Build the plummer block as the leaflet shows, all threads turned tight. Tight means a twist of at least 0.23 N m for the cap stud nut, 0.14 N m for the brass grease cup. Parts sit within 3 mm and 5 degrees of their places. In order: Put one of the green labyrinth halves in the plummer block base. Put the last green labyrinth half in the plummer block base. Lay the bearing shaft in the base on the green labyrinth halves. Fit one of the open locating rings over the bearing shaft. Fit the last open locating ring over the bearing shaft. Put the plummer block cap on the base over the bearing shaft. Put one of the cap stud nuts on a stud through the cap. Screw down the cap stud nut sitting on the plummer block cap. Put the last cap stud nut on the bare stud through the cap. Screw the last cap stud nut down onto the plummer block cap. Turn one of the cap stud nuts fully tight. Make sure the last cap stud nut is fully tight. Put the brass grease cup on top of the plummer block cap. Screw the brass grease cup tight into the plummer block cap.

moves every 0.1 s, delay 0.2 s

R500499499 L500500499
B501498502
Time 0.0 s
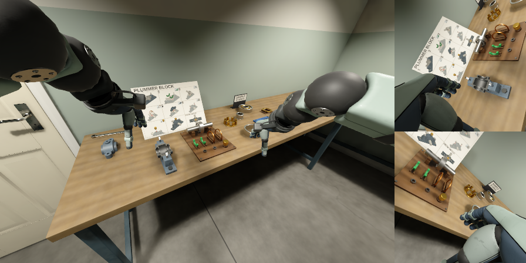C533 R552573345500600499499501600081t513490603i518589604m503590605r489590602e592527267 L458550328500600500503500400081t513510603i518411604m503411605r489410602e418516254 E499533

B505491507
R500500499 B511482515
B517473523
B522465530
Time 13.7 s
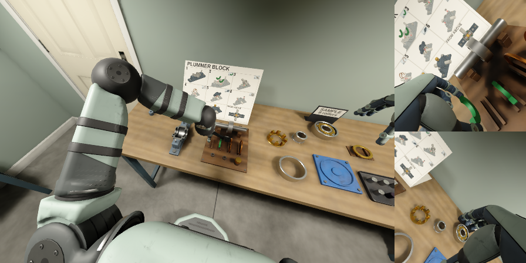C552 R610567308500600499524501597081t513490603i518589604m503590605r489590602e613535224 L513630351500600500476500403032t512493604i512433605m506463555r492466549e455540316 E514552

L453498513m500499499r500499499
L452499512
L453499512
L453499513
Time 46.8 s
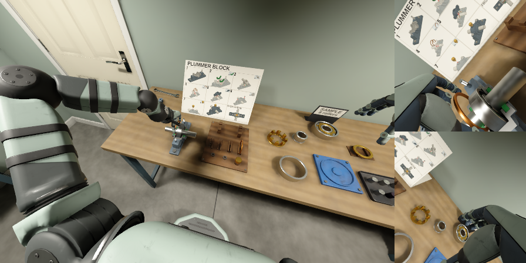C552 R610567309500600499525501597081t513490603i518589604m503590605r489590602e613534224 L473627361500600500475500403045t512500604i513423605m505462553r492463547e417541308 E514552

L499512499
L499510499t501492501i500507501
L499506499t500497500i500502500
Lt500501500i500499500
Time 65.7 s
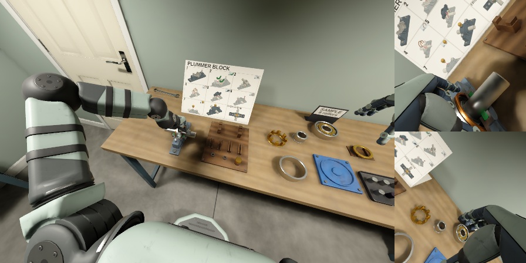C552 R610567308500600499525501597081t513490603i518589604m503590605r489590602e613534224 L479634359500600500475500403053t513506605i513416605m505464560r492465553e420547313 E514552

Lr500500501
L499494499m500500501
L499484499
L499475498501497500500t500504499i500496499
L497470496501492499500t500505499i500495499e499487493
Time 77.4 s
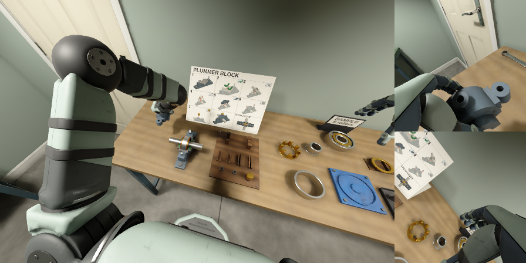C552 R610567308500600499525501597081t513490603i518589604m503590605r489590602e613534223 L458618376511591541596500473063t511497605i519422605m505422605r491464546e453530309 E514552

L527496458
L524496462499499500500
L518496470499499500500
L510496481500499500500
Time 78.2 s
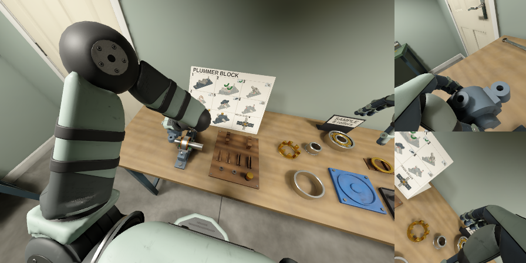C552 R610567308500600499525501597081t513490603i518589604m503590605r489590602e613534223 L474617353510591541597500474063t512497605i519422605m505422605r491464546e465524301 E514552

B497497500
B487489500
B475480500
L501494493 B467473500
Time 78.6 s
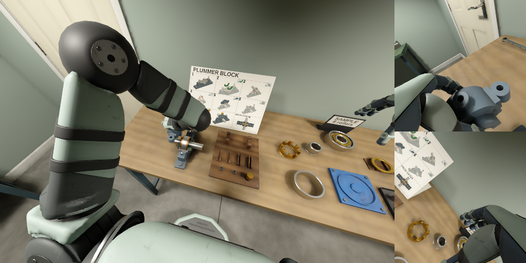C552 R610567308500600499525501597081t513490603i518589604m503590605r489590602e613534223 L474617352511591540597500474063t512497605i519422605m505422605r491464546e465524301 E514552

B467473500
B474479500
B487490500
hold
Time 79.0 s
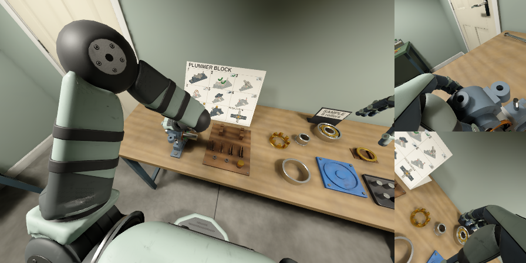C552 R609566308499600500524500597081t513490603i518589604m503590605r489590602e612535226 L474616353510590541597501474063t512497605i519422605m505422605r491464546e463524305 E514552

hold
hold
hold
hold
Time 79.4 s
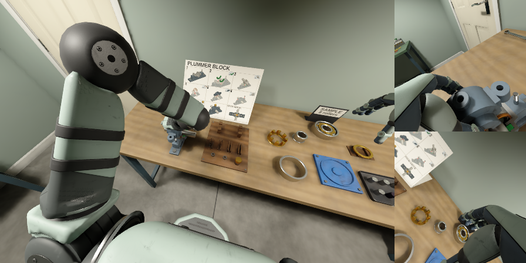C552 R609567309500600498524502597081t513490603i518589604m503590605r489590602e613534222 L473618353511591540597500475063t512497605i519422605m505422605r491464546e465525300 E514552

hold
hold
hold
hold
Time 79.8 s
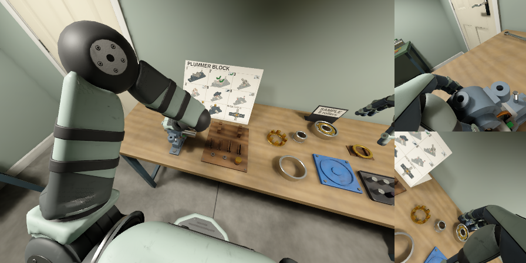C552 R610567308499600500525501597081t513490603i518589604m503590605r489590602e613535224 L474617353510591541597500474063t512497605i519422605m505422605r491464546e464524302 E514552

hold
L502496505
L504497513
L505502516
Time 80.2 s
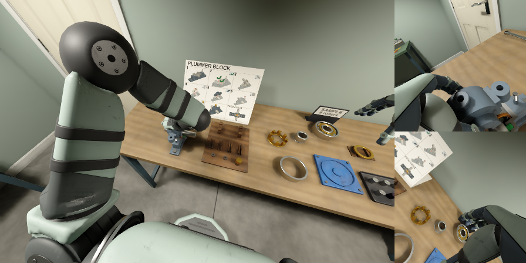C552 R610567308500600499525501597081t513490603i518589604m503590605r489590602e613534223 L474617353511591540597500474063t512497605i519422605m505422605r491464546e465524301 E514552

L503506513
L501504506
L499499500
hold
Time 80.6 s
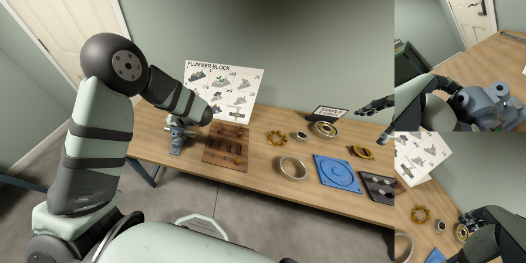C552 R610567308500600499525501597081t513490603i518589604m503590605r489590602e613534223 L476620360510591540597500475063t513497605i519422605m505422605r491464546e467528304 E514552

hold
hold
hold
L499497499
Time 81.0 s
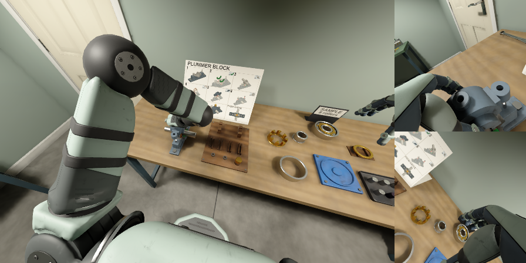C552 R610567308500600499525501597081t513490603i518589604m503590605r489590602e613535223 L476620360510591541597500474063t513497605i519422605m505422605r491464546e468529305 E514552

L499499498501500499500
L499501497
L499502497
L499502497
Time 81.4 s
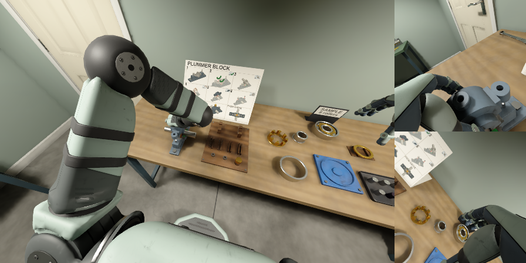C552 R610567308500600499525501597081t513490603i518589604m503590605r489590602e613534223 L476621360511590541597500474063t513497605i519422605m505422605r491464546e468529305 E514552

L499502497
L499502497
L499502498
L498502498500500499500
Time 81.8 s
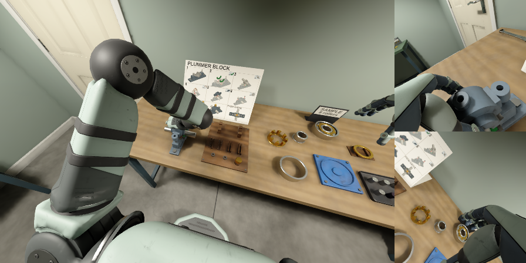C552 R610567308500600499525501597081t513490603i518589604m503590605r489590602e613534223 L476624359511590541597500474063t513497605i519422605m505422605r491464546e468530306 E514552

L498502498
L498502498
L499502498
L499502498
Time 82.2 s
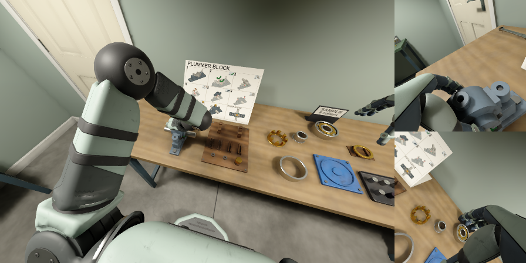C552 R610567308500600499525501597081t513490603i518589604m503590605r489590602e613534223 L476626359512590541597499474063t513497605i519422605m505422605r491464546e469532307 E514552

L499501498
L499501498
L499502498
L498502498
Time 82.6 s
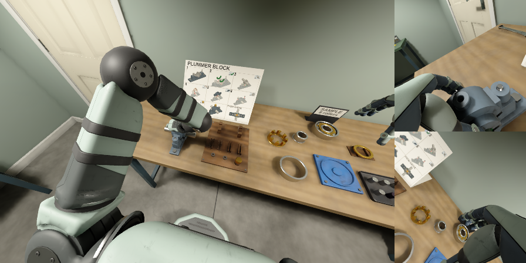C552 R610567308500600499525501597081t513490603i518589604m503590605r489590602e613534223 L476629359512590541597499474063t513497605i519422605m505422605r491464546e469533308 E514552

L498502498
L499502498
L499503498
hold
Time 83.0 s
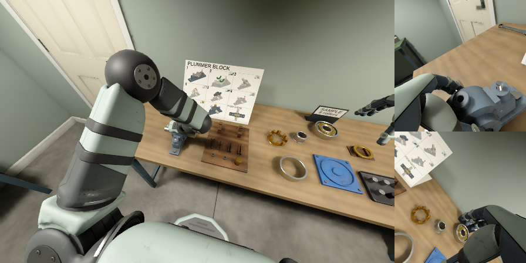C552 R610567308500600499525501597081t513490603i518589604m503590605r489590602e613535223 L476631360512590541597499474063t513497605i519422605m505422605r491464546e470535309 E514552

L499496499
L499496499t502461492i499522498m499520497
hold
hold
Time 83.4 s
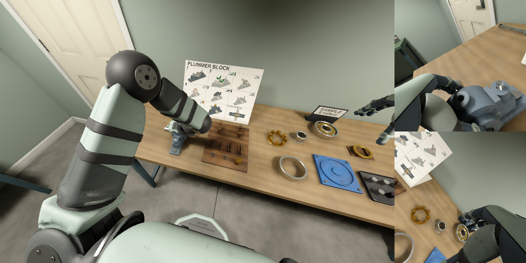C552 R610567308500600499525501597081t513490603i518589604m503590605r489590602e613534223 L476631360512590541597499474063t513497605i520422605m505422605r491464546e470535309 E514552

hold
hold
L499496498
hold
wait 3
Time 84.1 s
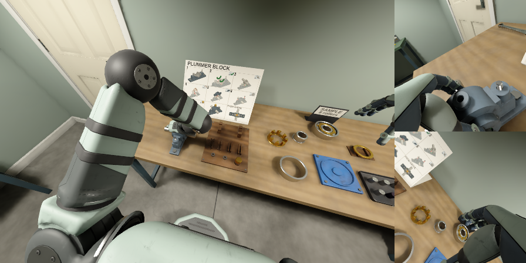C552 R610567308500600499525501597081t513490603i518589604m503590605r489590602e613534223 L476631359512590541597499474063t513497605i520422605m504422605r491464546e470535309 E514552

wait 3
L499499498t501472497i500515500m500514499
Lt500492500i500504500m500504500
Lt500501500i500499500m500499500
hold
hold
Lt501500500i500499500m500499500
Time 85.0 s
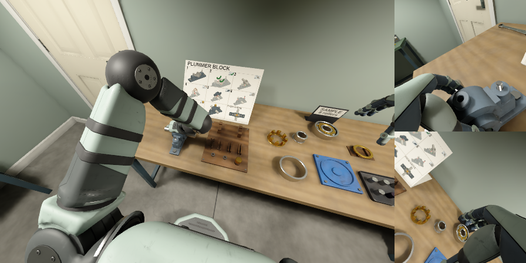C552 R610567308500600499524501597081t513490603i518589604m503590605r489590602e613535223 L476631360512590541597499474066t512499604i520421605m504420605r491464546e470535309 E514552

Lt500503500i500497500m500497500
Lt500508499i500495500m500493500r500501503
Lt500506500m501494500r501502505
Lt500502500i500499500m501498500r501502507
L498498500t500500501i500500501m501499500
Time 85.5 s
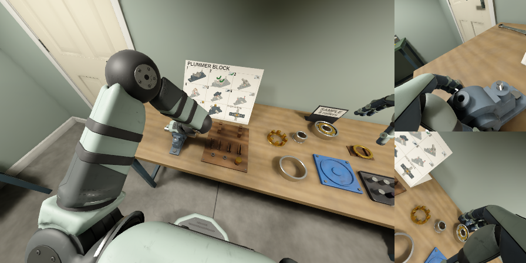C552 R610567308500600499525501597081t513490603i518589604m503590605r489590602e613534224 L476630360512590541597499474076t513504604i520416605m504416606r491465548e470535309 E514552

L498493500t500503500i500497500m500497500r500500504
L499486499t500505499i500495499m500496500
L499477499
L499471499r500500501
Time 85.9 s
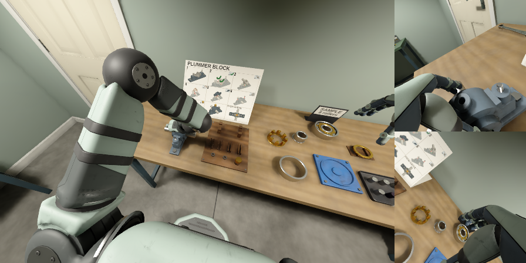C552 R610567308500600499525501597081t513490603i518589604m503590605r489590602e613534224 L476629360512590541597499474081t513507604i520413605m505412606r492466554e470534309 E514552

L499474499
L499482499
L499491500
hold
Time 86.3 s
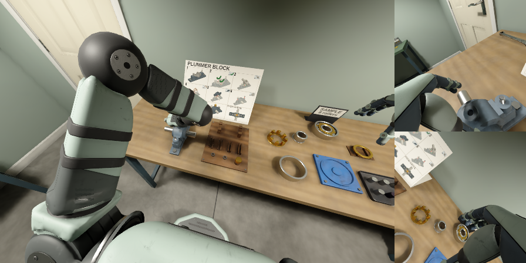C552 R610567308500600499525501597081t513490603i518589604m503590605r489590602e613534224 L476618360512590541597499474081t513510603i520412605m505410606r492466555e467528305 E514552

hold
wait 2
Li498499500m500507500
Li496499499m499530494
Li494499499m499548476
